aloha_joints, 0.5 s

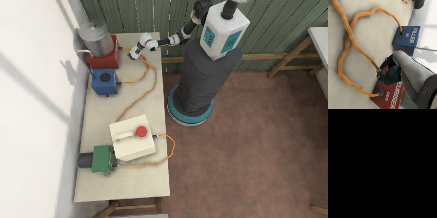R joints 4 19 107 9 -65 -55, 488 -376 883, 33 -61 -72, 73 65 -22, 7, tips 16 32 124, 16 62 126, 7 45 63, -11 43 56, -22 41 51. Torso joints 396. Base. Camera 685 547 2021, -18 -31 -93, -89 46 2
[0.062, 0.328, 1.865, 0.165, -1.135, -0.953, 0.07, 0.016, 0.032, 0.124, 0.016, 0.062, 0.126, 0.007, 0.045, 0.063, -0.011, 0.043, 0.056, -0.022, 0.041, 0.051, 0.396, 0.000, 0.000, 0.000]

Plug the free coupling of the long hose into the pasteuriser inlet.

[0.212, 0.354, 1.689, 0.500, -1.113, -1.376, 0.00, 0.017, 0.048, 0.119, 0.018, 0.045, 0.121, 0.007, 0.045, 0.063, -0.011, 0.043, 0.056, -0.022, 0.041, 0.051, 0.396, 0.000, 0.000, 0.000]
